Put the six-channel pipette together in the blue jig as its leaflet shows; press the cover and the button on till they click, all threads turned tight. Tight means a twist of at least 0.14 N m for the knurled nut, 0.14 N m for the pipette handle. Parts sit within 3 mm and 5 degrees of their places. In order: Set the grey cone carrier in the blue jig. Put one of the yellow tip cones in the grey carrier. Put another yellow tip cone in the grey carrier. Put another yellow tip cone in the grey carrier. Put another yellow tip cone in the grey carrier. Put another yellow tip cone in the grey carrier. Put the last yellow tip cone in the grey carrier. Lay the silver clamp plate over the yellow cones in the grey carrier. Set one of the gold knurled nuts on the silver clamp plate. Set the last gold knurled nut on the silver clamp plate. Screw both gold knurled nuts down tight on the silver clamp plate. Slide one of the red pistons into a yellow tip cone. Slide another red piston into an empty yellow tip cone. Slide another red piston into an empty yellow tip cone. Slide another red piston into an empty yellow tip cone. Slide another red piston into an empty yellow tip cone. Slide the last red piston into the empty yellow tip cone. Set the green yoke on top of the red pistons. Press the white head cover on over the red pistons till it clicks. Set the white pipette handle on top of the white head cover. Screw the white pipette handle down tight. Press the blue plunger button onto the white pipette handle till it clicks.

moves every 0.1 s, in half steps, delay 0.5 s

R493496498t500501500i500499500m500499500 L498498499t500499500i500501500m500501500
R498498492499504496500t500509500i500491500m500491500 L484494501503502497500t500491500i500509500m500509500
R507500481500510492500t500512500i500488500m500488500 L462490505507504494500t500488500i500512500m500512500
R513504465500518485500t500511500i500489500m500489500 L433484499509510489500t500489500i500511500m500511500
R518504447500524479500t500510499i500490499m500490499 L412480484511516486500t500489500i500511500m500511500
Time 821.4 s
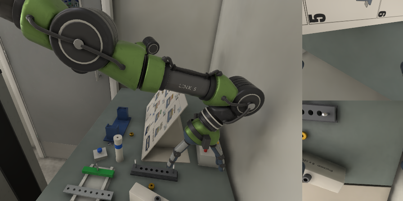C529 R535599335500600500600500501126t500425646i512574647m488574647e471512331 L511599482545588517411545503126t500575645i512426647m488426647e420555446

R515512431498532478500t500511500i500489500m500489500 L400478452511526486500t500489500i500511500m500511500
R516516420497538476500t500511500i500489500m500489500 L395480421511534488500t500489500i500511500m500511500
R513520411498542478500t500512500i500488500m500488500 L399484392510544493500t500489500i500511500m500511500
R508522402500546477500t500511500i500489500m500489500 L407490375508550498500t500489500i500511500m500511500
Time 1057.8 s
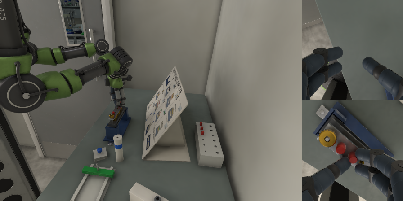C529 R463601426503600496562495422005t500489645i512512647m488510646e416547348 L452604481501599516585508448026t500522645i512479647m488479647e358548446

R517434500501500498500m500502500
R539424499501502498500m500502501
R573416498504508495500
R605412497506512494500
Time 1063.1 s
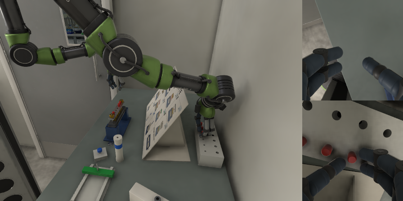C529 R558615393501600497526496404017t500482645i512516647m488517647e481528366 L452604481501599516585508448026t500522645i512479647m488479647e358548446

hold
hold
R498476499
R497448501i500498499
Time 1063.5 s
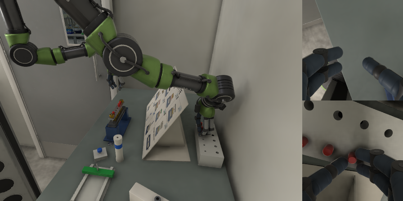C529 R558615394501600497526497403009t500485645i512512647m488512647e482528366 L452604481501599516585508448026t500522645i512479647m488479647e358548446

R495406502501500498500m500499500
R487374506503500497500
R476346513504500495500
R467332522507500492500
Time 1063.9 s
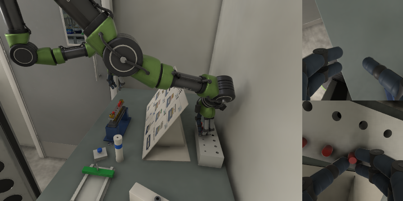C529 R558615393501600497525497403006t500487645i512512646m488510646e482528366 L452604481501599516585508448026t500522645i512479647m488479647e358548446

R455326531508500488500
R447328541511500487500
R436336549512498485500
R426348554514498484500
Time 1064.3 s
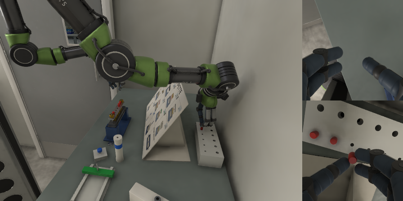C529 R558600394502600498525497403005t500488645i512512646m488509646e477532365 L453604481501599516585508448026t500522645i512479647m488479647e358548446

R415376559512494483500
R407408560512492485500
R394448560508488490500
R380482557504486495500
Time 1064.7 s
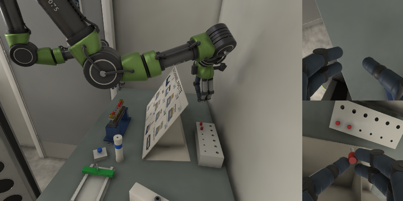C529 R551573399509600503525500403005t500488645i512512646m488509646e468537365 L452604481501599516585508448026t500522645i512479647m488479647e358548446

R364518554497482501500
R350544547494480506500
R342564538490478511500
R341576529489478513500
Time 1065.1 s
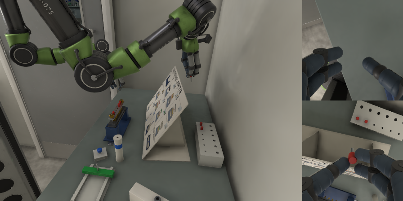C529 R538553409519598510528504404005t500488645i512512646m488509646e460540367 L452604481501599516585508448026t500522645i512479647m488479647e358548446

R342584521488480515500
R342588514488480515500
R344590509488482517500
R346590503488482515500
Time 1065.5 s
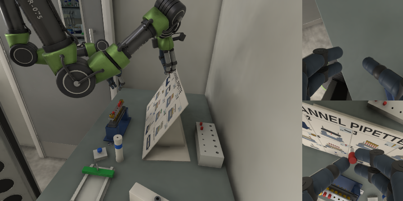C529 R516556418518598510538503407005t500488645i512512646m488509646e447545367 L452604481501599516585508448026t500522645i512479647m488479647e358548446

R360590499491486514500
R376590497492488512500
R412582497
R446570496498496506500
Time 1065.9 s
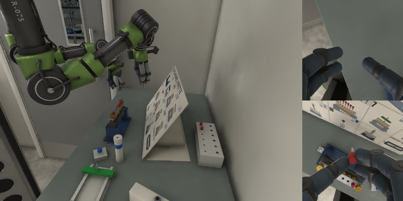C529 R490570421509599505548500412005t500488645i512512646m488509646e429548361 L452604481501599516585508448026t500522645i512479647m488479647e358548446

R475544498
R490522499
hold
hold
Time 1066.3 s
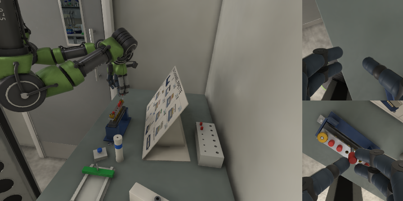C529 R467585422501600499555498417005t500488645i512512646m488509646e416548350 L452604481501599516585508448026t500522645i512479647m488479647e358548446

hold
hold
hold
R499500497
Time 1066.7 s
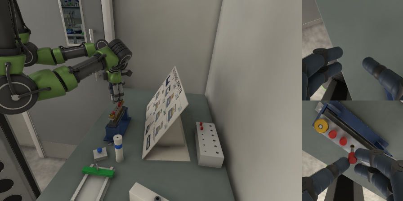C529 R462592421500600498556499417005t500488645i512512646m488509646e413547346 L452604481501599516585508448026t500522645i512479647m488479647e358548446

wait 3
R498502499498500499500
R498506499496500499500
R500510500
R500514500
R498520499
R498526499
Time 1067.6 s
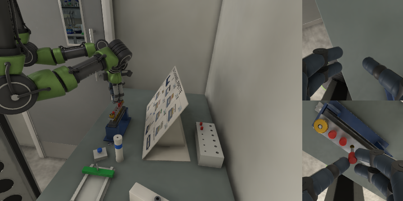C529 R462593421500600499556499417005t500488645i512512646m488509646e413547346 L452604481501599516585508448026t500522645i512479647m488479647e358548446

R498532499
R498534499
R498526499
hold
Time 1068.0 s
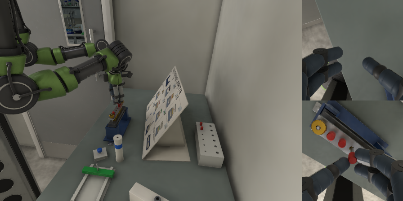C529 R462594421500600497556497417005t500488645i512512646m488509646e413547346 L452604481501599516585508448026t500522645i512479647m488479647e358548446

hold
hold
R499500497i500498500
Rt500501500i500499500
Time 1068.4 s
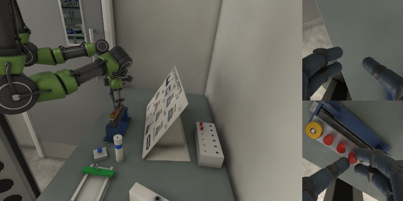C529 R462600421500600497556497417005t500488645i512512646m488509646e413547346 L452604481501599516585508448026t500522645i512479647m488479647e358548446

Rt500499500i500501500m500501500
R498498499t500498500i500502500m500503500
R498492499t500496500i500504500m500504500
R498486499t500496500i500504500m500504500
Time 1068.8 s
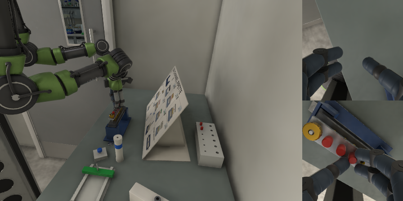C529 R462601421500600497556497417005t500488645i512512646m488509646e413547346 L452604481501599516585508448026t500522645i512479647m488479647e358548446

R498468499i500502500m500505500
R503454499t500498500i500501500
R517438500i500501500m500503500
R538428501501502498500
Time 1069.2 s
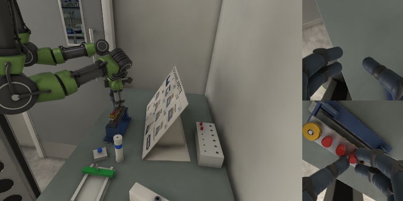C529 R462601421500600497556497417008t500487645i512513646m488510646e413547346 L452604481501599516585508448026t500522645i512479647m488479647e358548446

R573420503503506497500
R602418504504510495500
R630416504505514493500t500499500
R644420502505516491500
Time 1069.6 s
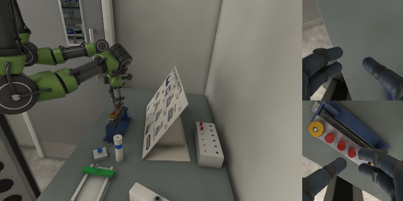C529 R463596421500600497556497417015t500483645i512516646m488515646e413547346 L452604481501599516585508448026t500522645i512479647m488479647e358548446

R649422498505518491500
R652424496507520492500
R653424493505520491500
R654426491505520491500
